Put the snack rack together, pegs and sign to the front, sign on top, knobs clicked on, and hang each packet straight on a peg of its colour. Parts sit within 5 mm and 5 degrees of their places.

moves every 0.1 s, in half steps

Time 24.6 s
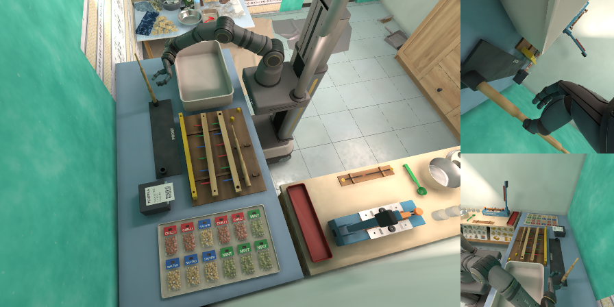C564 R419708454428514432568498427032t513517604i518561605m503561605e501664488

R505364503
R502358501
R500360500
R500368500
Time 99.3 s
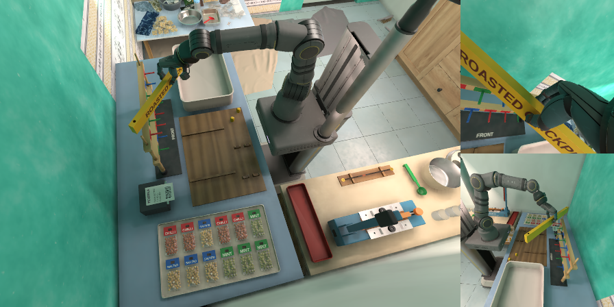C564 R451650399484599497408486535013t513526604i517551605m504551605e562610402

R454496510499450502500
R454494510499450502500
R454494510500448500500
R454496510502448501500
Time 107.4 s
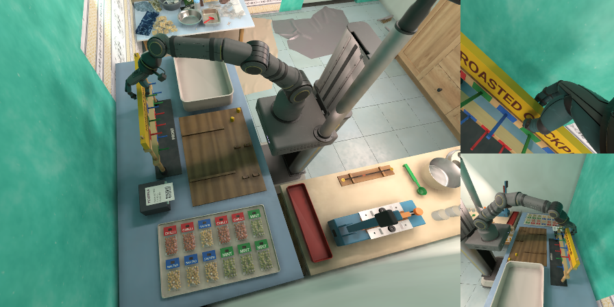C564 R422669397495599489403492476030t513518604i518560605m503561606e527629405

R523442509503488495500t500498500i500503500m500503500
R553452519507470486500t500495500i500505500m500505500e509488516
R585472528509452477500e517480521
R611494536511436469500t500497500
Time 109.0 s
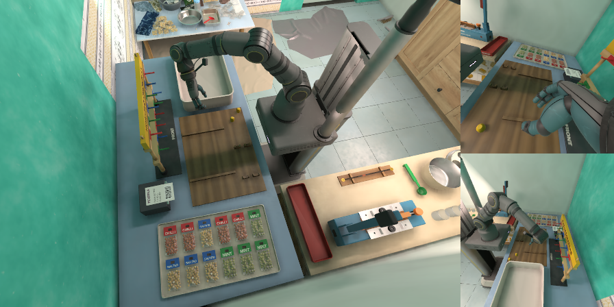C564 R481699414547588510491516402040t513513604i518565605m503565606e529626414

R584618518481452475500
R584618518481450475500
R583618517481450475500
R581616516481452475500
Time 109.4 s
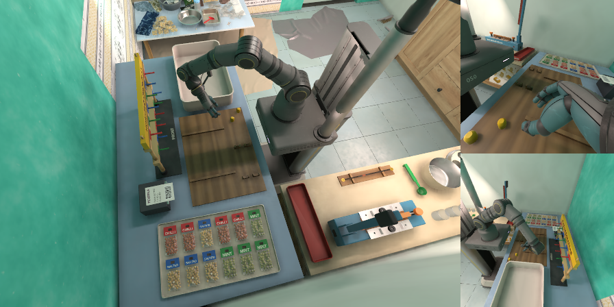C564 R495719418556582515520504402040t513513604i518565605m503565606e522634416

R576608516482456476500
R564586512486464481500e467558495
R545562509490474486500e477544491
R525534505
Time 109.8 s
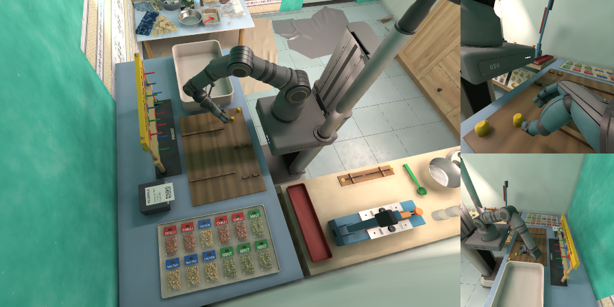C564 R505732420561577520538494408040t513513604i518565605m503565606e516643415

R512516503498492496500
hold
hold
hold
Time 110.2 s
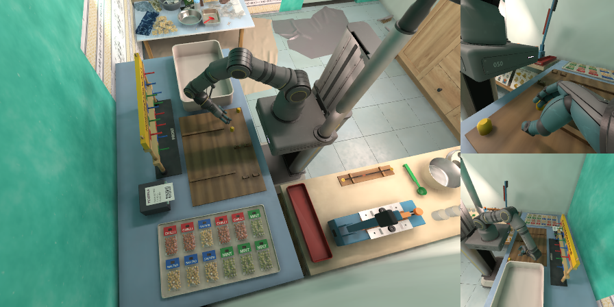C564 R506733420561576521540493409040t513513604i518565605m503565606e515645415

hold
R499500497509506501500
R502498494518514502500
R502498489535526505500
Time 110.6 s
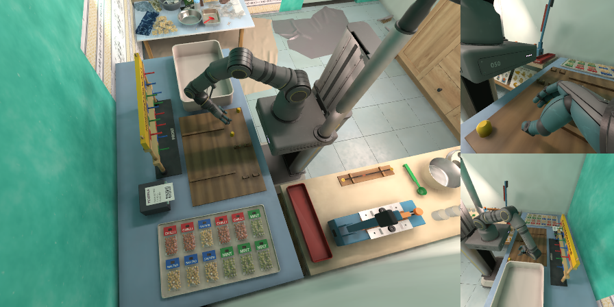C564 R506733419561576523537498407040t513513604i518565605m503565606e516644414

R503496485552536509500
R503496481565544511500
R503494478571548512500
R504494476573550513500
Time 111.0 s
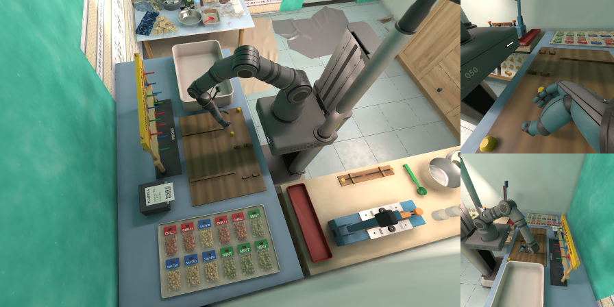C564 R507733417564569533513533406040t513513604i518565605m503565606e520637408

R503494478573552513500
R503496478572552515500e545464434
R503498478571552519500e549470432
R502498479568552524500e552472431
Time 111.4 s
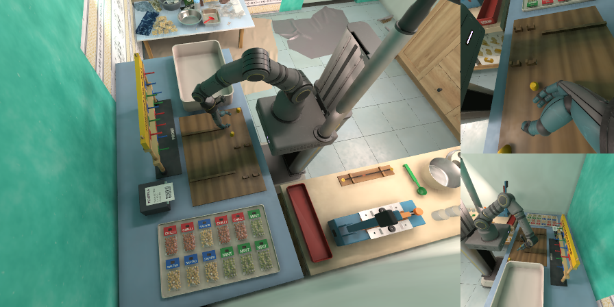C564 R508732413569560541484567427040t513513604i518565605m503565606e527631398

R502498479566554528500
R501498481562554533500
R501500481559554538500
R501502481556554543500
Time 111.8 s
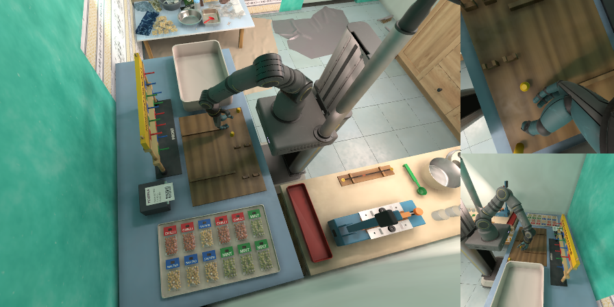C564 R508732410570559540453580463040t513513604i518565605m503565606e536627388

R501502481553554546500
R501504481552552552500
R501504481551550556500
R502504482552548559500e599540398
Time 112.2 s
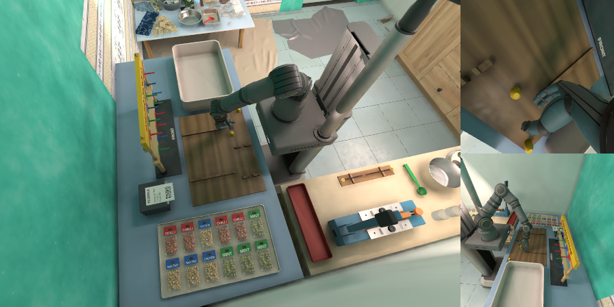C564 R508733407563567539427568503040t513513604i518565605m503565606e548626377

R502504479550548561500
R502504479550548561500
R500506478550548561500
R499506480549546560500
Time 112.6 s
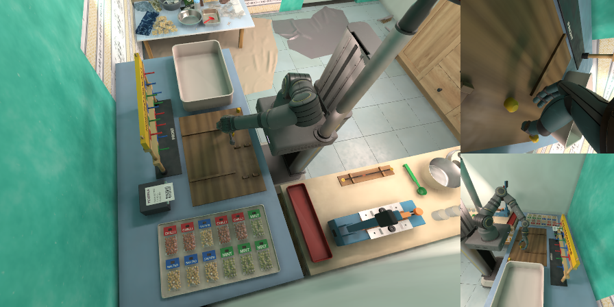C564 R508734404551574544415535540040t513513604i518565605m503565606e565638360

R499506480546544558500
R500506486538534547500
R500504490528526534500
R499504494516514518500
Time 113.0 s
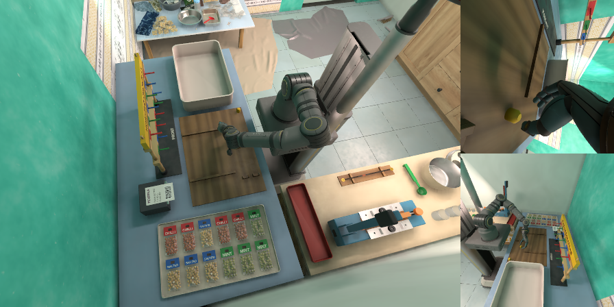C564 R508735402540576551419503559040t513513604i518565605m503565606e578657351

R498502499
R499500502502502504500
hold
hold
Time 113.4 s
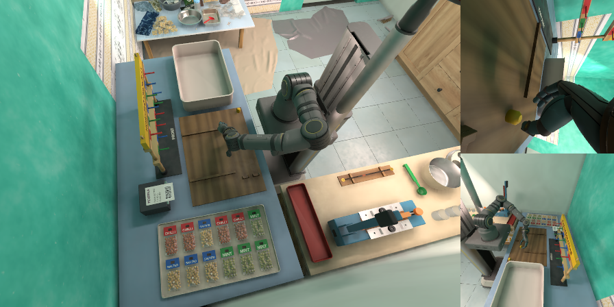C564 R508735402539576551421500561040t513513604i518565605m503565606e579659351

hold
R500500500501508506500
R503500499500516514500
R505498496503530531500
R508496496503542546500
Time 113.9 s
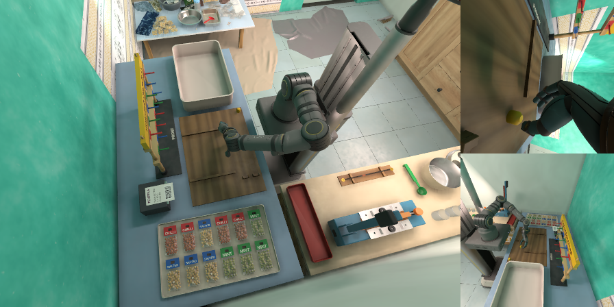C564 R508735401537579549425494566040t513513604i518565605m503565606e580661351

R511494495505554557500
R512494493506560562500e533562498
R513496492507564565500
R514496490507564565500
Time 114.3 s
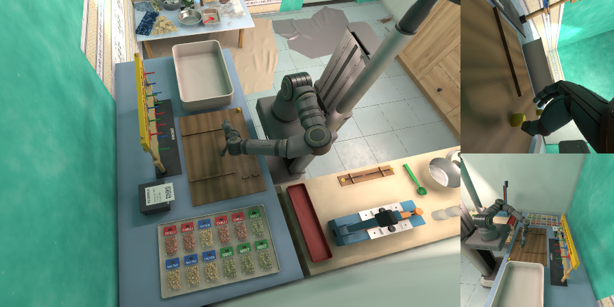C564 R510734400524588542455472585040t513513604i518565605m503565606e585670350

R516498491506564567500
R514496490506562567500
R514498490506564567500
R514498490507564565500
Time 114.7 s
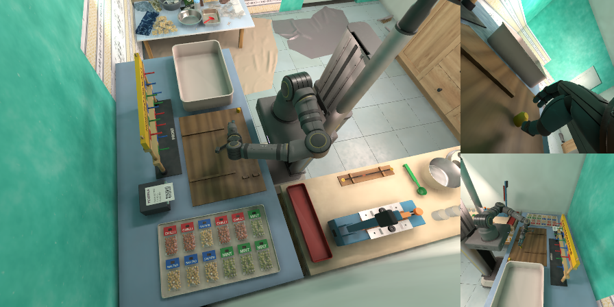C564 R512734398504592539500461592040t513513604i518565605m503565606e587678351

R514498490506564567500
R514498490506564567500
R514498490506564567500e497534505
R512500489507564565500e494536505
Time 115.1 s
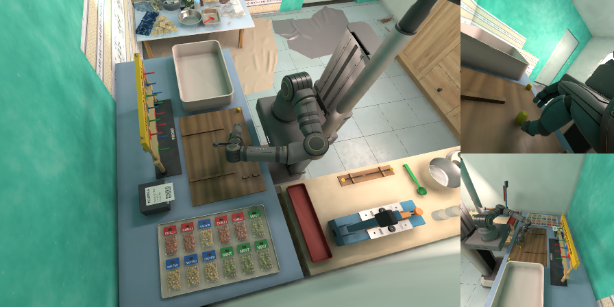C564 R514734396485589544546467583040t513513604i518565605m503565606e587683351

R512500489505562564500
R510500490506558559500
R508500491503546548500
R504500493504534534500
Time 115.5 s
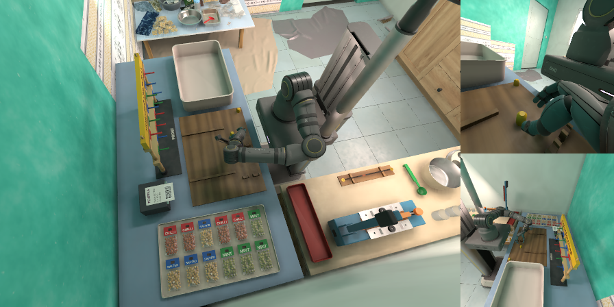C564 R515734394472580554578486562040t513513604i518565605m503565606e586687352

R502500497501520520500
R500500500500510510500
hold
hold
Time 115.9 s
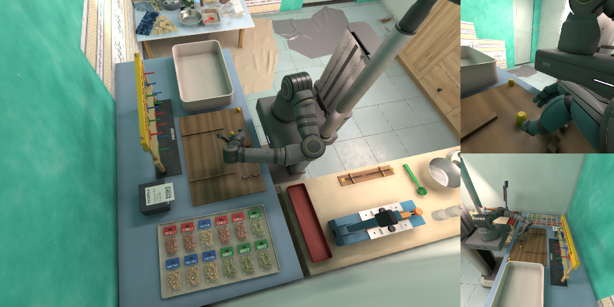C564 R516734394470577557584493554040t513513604i518565605m503565606e586688352

hold
R497504508t500502500i500498500m500498499
R495510511t500505500i500497500
R491522520t500502500i500499500m500499500
R488530525
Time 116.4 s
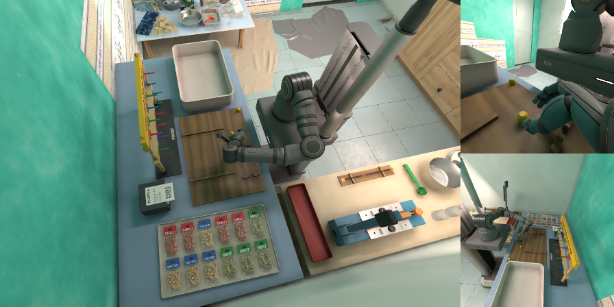C564 R515735395470577557584493554035t513516604i518563605m503564605e585689352

R485534529t500499500
R485532526500500500500e481508499
R488524521e482498498
R491516513e486490495
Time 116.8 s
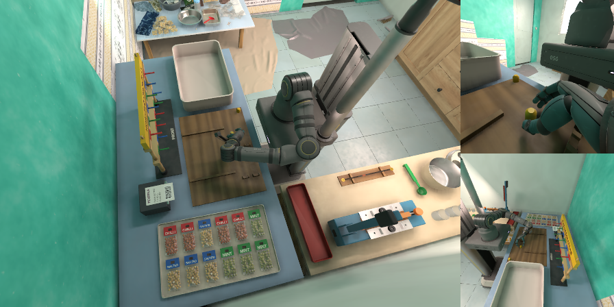C564 R513740399470577557584493554036t513515604i518564605m503564605e582690352

Re492490497
R498504503
hold
R499502502500500500500t500503500i500497500m500497500
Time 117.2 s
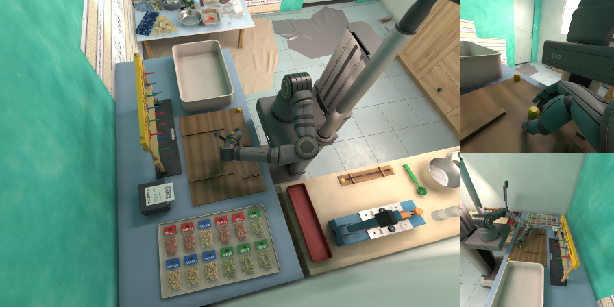C564 R512741400470576557584493554036t513515604i518564605m503564605e581689352

R499500502t500505500i500495500m500495500
Ri500495500m500495500
Rt500504500i500495500m500495500
Rt500504500i500495500m500495500
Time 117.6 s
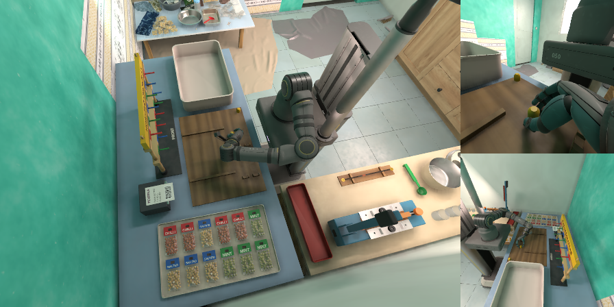C564 R512741400470576557584493554026t513520605i518558605m503559605e581689352

Rt500504500i500495500m500495500
Rt500504500i500495500m500494500
Rt500504500i500495500m500494500
Rt500499500m500497500
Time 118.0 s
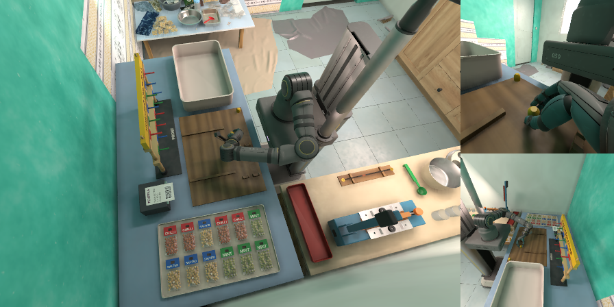C564 R512741400470576557584493554017t513523605i518553606m503553606e581689352

Rt500506498i500497499m500499499
Rt501514496i500494498m500497498
Rt501519494i500492496m501496497
Rt501516495i499491497m501495498
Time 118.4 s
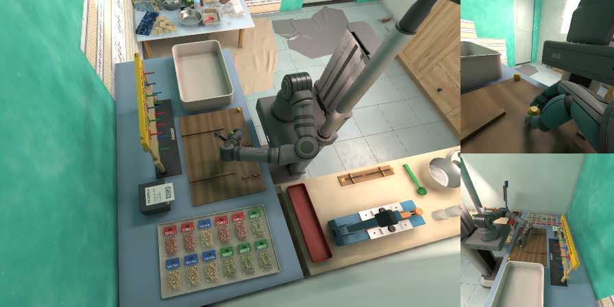C564 R512741400470576557584493554015t513525604i518552605m503553605e581689352

Rt501511497i499493498
hold
hold
R499484502
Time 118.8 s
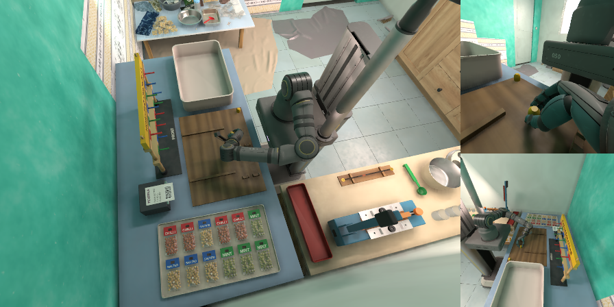C564 R512741400470576557584493554015t513525604i517552605m504553605e581689352

R498468503
R487442508500494500500
R470424516500488500500
R444414529500476500500
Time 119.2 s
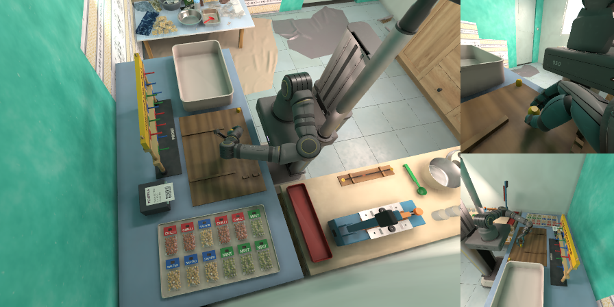C564 R511734401468576556582493556015t513525604i517552605m504553605e582686351

R420410543500468500500t500513496i500492497
R405412551502462501500t501514496i500491497m500494498
R398412554502458501500t501516495i500490496e459484496
R397412556502456501500m500493497
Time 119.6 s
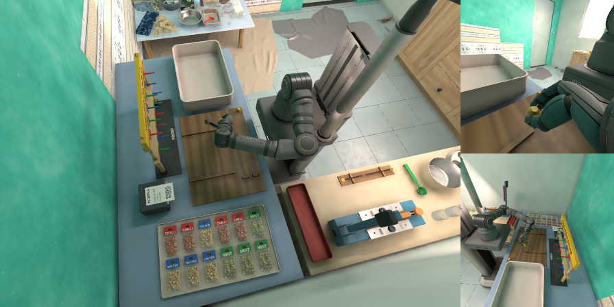C564 R497720407458577549570493571015t513525604i518552605m504552605e576682350

R397412556500456500500i499490497
R397412556500456500500i499491497
R395412555502456501500
R394412556502456501500
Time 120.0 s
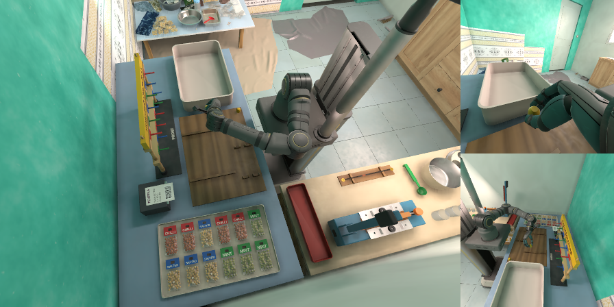C564 R480706415448577537552493585015t513525604i518551605m503552605e567676350

R394412556502456501500
R394412556502456501500
R394414556502456501500
R394412556501456503500
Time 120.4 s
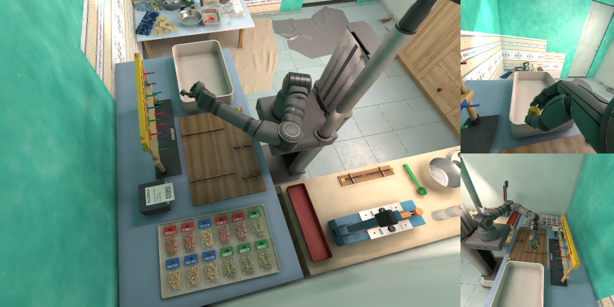C564 R463692423441577524530493595015t513525604i518551605m503552605e556665353

R394414556499456502500
R394412556499456502500
R394412556501456503500
R391412557501456503500
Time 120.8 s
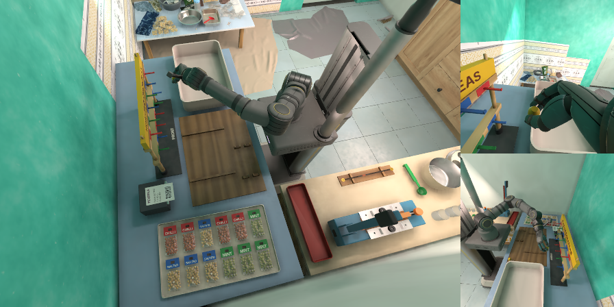C564 R446679431437577510507493600015t513525604i518551605m503552605e544650362

R391412557501456503500e436420597
R391410557499456502500
R392410555499456502500
R392410555499456502500
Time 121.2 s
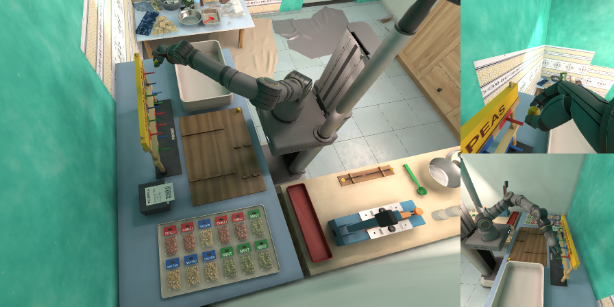C564 R429665439437578495483493598015t513525604i518551605m503552605e533638378

R396414553501458503500
R410436543499466504500
R428466528499474504500
R451496512
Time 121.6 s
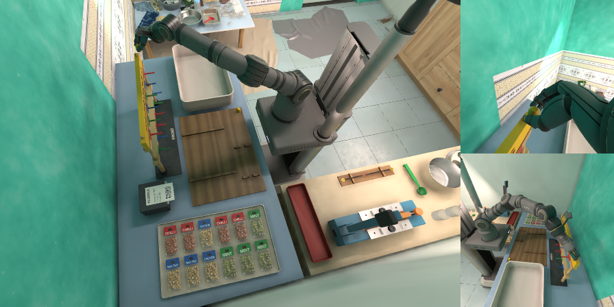C564 R414654446439577483464493593015t513525604i518551605m503552605e524635397

R469512503499490502500
R484514499
hold
R497504498
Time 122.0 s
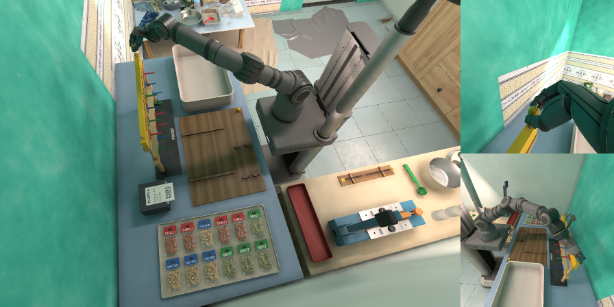C564 R410656447439577480461493592015t513525604i518551605m503552605e522637401

hold
hold
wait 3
R498502499499502497500
R497506498500502493500
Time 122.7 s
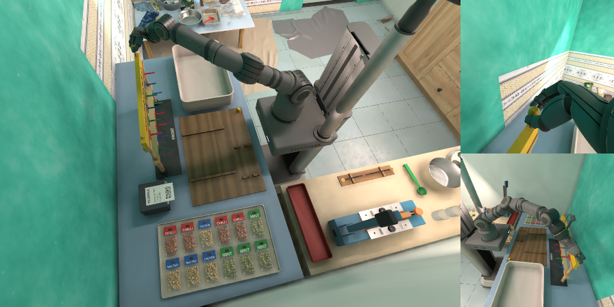C564 R410656446439577480461493592015t513525604i518551605m503552605e522637401

R498512496501502491500
R498514496502502489500
R499514497
R498512499501500496500
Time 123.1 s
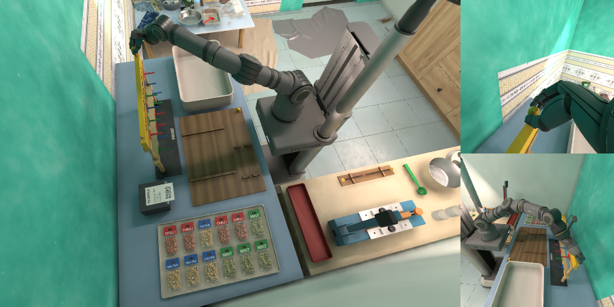C564 R410658446443580481461494592015t513525604i518551605m503552605e520639402

hold
R499506502
hold
hold
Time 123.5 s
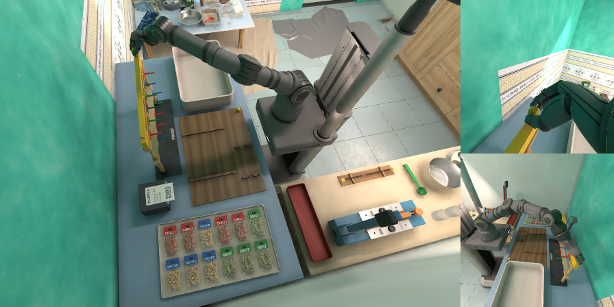C564 R410660446443580481461494592015t513525604i518551605m503552605e520640402

hold
hold
R500502500t503523492i499486495m500491497
R500506500t503526490i499484494m500491496
R500512500m501490496
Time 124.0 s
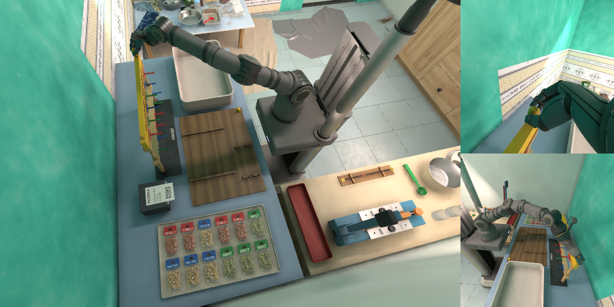C564 R410660446443580481461494592014t514525604i519551605m503552605e520640402

R500516500t502519494i498488496m501492497
R500518500
R500518500i498490496
R499518502t501520493i499488496
